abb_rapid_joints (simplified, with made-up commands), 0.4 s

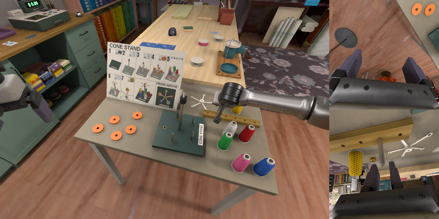R joints 98 59 -113 91 -123 63 81, 623 -467 100, 47 -35 -81, 59 81 0, 25. L joints 118 38 -102 87 112 -97 48, 556 217 335, 0 0 -100, 0 -100 0, 94. Torso joints 574. Base. Head -20 47. Camera 235 -27 604, 64 -23 -73, -34 -94 0
T_ROB_R: MoveAbsJ [97.9,59.2,-113.1,91.4,-123.5,63.3,81.0], v10, fine, tool0;
T_ROB_R: g_MoveTo 24.7;
T_ROB_L: MoveAbsJ [118.3,37.5,-101.8,86.9,111.9,-97.1,48.4], v10, fine, tool0;
T_ROB_L: g_MoveTo 94.0;
Set_torso [574.3];
Set_base [0.0,0.0,0.0];
Set_head [-20.1,46.9];

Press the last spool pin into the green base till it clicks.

T_ROB_R: MoveAbsJ [94.3,58.3,-113.3,90.1,-126.0,60.7,83.2], v80, fine, tool0;
Set_base [-0.1,0.0,0.0];
Set_head [-19.9,47.0];
